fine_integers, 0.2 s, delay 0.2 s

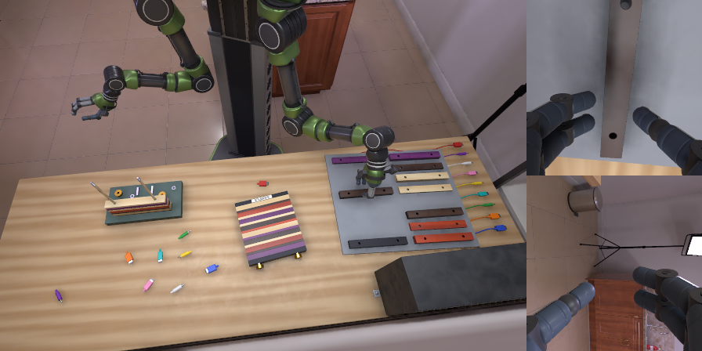R 359 -551 968, 62 -74 -26, 17 -20 97, 34, tips 0 -26 146, 12 25 146, -12 25 146. L 301 635 921, 0 0 -100, 92 39 0, 33, tips 0 26 145, 12 -25 146, -12 -25 146. Base. Camera 878 431 1923, -45 -15 -88, -32 95 0
35890,-55065,96830,17464,6415,4878,3432,0,-2649,14575,1152,2493,14647,-1151,2494,14647,30126,63528,92119,17368,26175,-78,3325,0,2560,14539,1152,-2491,14631,-1151,-2460,14625,0,0,0

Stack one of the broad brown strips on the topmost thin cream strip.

35895,-55067,96829,17464,6411,4881,3403,0,-2614,14491,1151,2432,14638,-1151,2432,14638,30623,63613,89570,17250,26224,23,3305,0,2493,14487,1151,-2472,14631,-1151,-2452,14628,3,-2,0
